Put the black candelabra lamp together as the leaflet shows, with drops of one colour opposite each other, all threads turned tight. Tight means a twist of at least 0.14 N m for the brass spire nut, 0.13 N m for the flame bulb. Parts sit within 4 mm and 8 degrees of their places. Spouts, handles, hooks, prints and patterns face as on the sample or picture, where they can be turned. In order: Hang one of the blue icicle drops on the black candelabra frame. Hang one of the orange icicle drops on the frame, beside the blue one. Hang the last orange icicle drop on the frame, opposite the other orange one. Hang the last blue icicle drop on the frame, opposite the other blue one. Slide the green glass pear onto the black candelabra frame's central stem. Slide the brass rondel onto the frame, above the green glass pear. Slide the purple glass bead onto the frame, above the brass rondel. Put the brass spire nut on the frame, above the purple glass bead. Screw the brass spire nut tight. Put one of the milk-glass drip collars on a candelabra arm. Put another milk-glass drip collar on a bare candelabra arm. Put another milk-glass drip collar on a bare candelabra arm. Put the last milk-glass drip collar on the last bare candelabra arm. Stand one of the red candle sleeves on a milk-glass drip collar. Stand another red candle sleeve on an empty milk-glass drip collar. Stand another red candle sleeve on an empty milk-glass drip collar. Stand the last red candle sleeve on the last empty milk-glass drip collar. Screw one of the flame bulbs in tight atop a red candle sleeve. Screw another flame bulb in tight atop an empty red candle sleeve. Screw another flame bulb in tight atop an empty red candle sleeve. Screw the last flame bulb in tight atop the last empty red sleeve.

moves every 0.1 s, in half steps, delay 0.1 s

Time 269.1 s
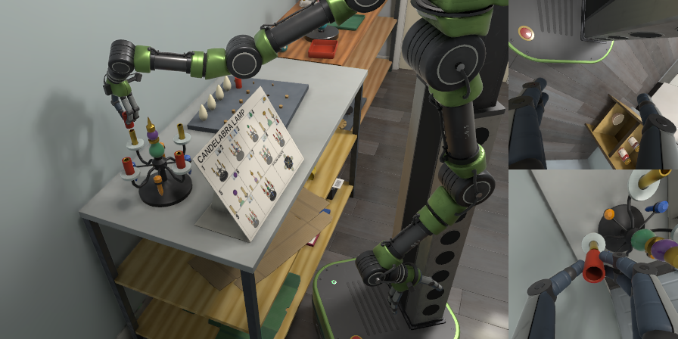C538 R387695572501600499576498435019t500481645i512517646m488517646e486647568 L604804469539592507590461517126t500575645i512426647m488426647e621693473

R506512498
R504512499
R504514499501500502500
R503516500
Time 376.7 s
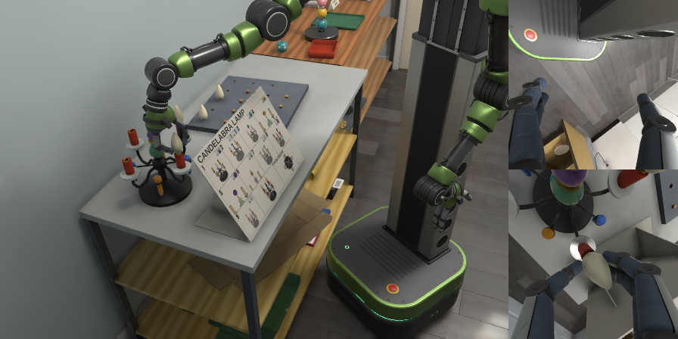C538 R431699536520596521568471567027t500477645i512522646m488521646e505625579 L652786539533592521577461550126t500575645i512426647m488426647e665675549

R504498501500474500500t500498500i500501500m500501500
R506498500500448500500t500497500i500503500m500503500
R508498500500414500500t500496500i500504500m500504500
R508498500500384500500t500495500i500505500m500505500
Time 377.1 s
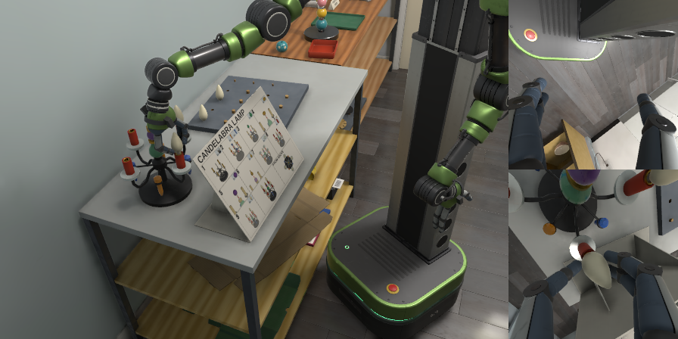C538 R431699536516595525555470578032t500475646i512524647m488524647e505625579 L652786539533592521577461550126t500575645i512426647m488426647e665675549

R508496500500366500500
R509496502500358500500t500498500
R509496502499354498500
R507498502499354498500m500501500
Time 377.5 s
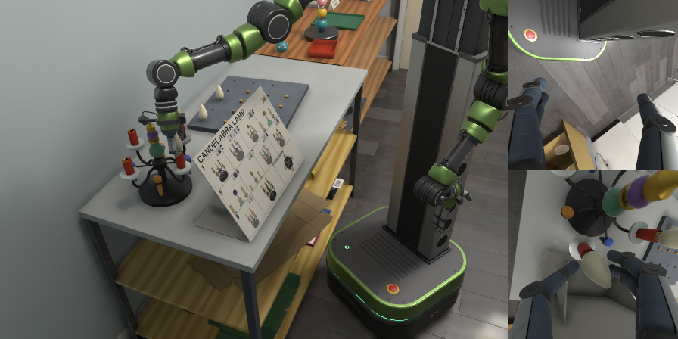C538 R432699536495595530487469594041t500471646i512528647m488528647e506627580 L652786539533592521577461550126t500575645i512426647m488426647e665675549

R507498504499354498500
R507498504499354498500
R508496506499354498500
R508496506499354498500
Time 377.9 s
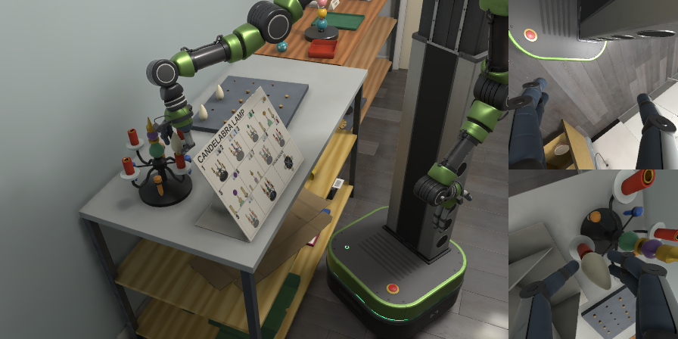C538 R432699536474595517421469553041t500471646i512528647m488528647e506627580 L652786539533592521577461550126t500575645i512426647m488426647e665675549

R506496507499356498500
R504498507501356498500
R504498507501354498500
R502498508502354499500
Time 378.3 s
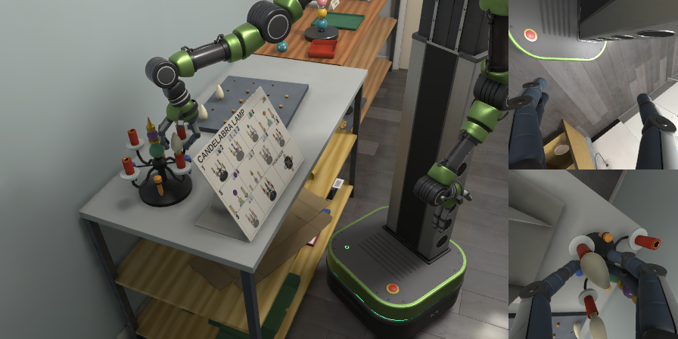C538 R432699536471595492408470477041t500471646i512528647m488528647e506627580 L652786539533592521577461550126t500575645i512426647m488426647e665675549

R502498506502354499500
R502498506502354499500
R499496504502354499500
R499496504502354499500
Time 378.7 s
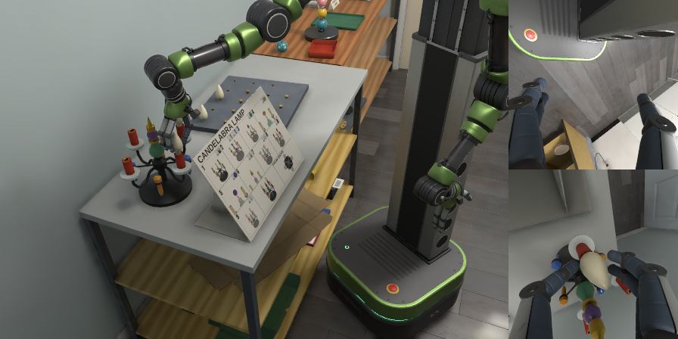C538 R432699536486595473456470416041t500471646i512528647m488528647e505626580 L652786539533592521577461550126t500575645i512426647m488426647e665675549

R499498504502354499500
R499498502502354499500
R498498501502354501500
R498496499501354502500
